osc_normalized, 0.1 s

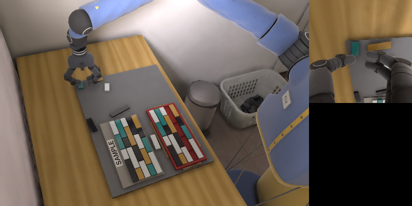R 948 -297 44, -1 1 -100, -97 -26 1, 24, tips 0 -24 159, 15 23 161, -15 22 160. Base. Camera 742 637 1033, -9 -64 -76, -100 3 9

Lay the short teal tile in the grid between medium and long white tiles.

[0.028, -0.016, -0.015, 0.001, 0.000, -0.006, 0.69, 0.000, 0.000, 0.000, 0.000, 0.000, 0.000, 0.000, 0.000, 0.000, 0.000, 0.000, 0.000]
